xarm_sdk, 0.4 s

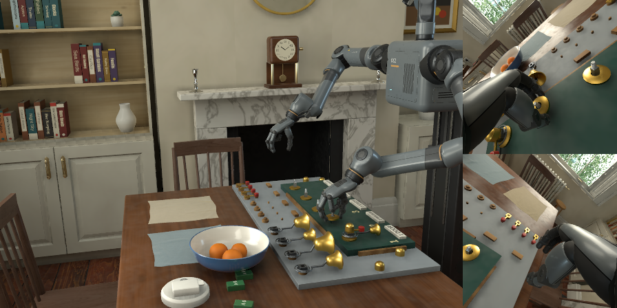R 506 -322 182, -1 0 -100, 100 5 -1, 54, tips 17 11 123, 27 82 125, 6 82 125, -13 40 67. L 464 202 66, 3 0 -100, -100 -4 -3, 37, tips 16 -22 123, 26 -73 125, 6 -76 125, -14 -42 57. Base. Camera 1011 1602 654, -14 -96 -24, -99 15 -3
right.set_servo_cartesian([506.3, -322.4, 182.1, -179.6, 0.0, 92.7])
right.set_gripper_position(481)
right.move_thumb(17.3, 11.4, 123.5)
right.move_index(26.8, 81.9, 124.6)
right.move_middle(5.6, 82.3, 124.5)
right.move_ring(-13.1, 40.2, 66.6)
left.set_servo_cartesian([464.0, 201.8, 65.8, -178.5, -0.1, -87.7])
left.set_gripper_position(324)
left.move_thumb(15.6, -21.6, 123.5)
left.move_index(25.9, -73.5, 124.8)
left.move_middle(5.6, -76.0, 124.7)
left.move_ring(-13.5, -42.4, 56.6)
base.move(0.0, 0.0, 0.0)

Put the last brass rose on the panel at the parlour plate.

right.set_servo_cartesian([506.3, -322.5, 182.0, -179.6, 0.0, 92.7])
right.set_gripper_position(479)
right.move_thumb(17.3, 11.1, 123.5)
right.move_index(27.1, 82.1, 124.6)
right.move_middle(5.6, 82.3, 124.6)
right.move_ring(-13.2, 40.4, 66.4)
left.set_servo_cartesian([463.6, 201.9, 54.1, -178.5, -0.1, -87.7])
left.set_gripper_position(196)
left.move_thumb(18.6, -31.6, 121.5)
left.move_index(26.1, -69.3, 123.7)
left.move_middle(5.6, -70.0, 122.7)
left.move_ring(-13.4, -42.4, 56.5)
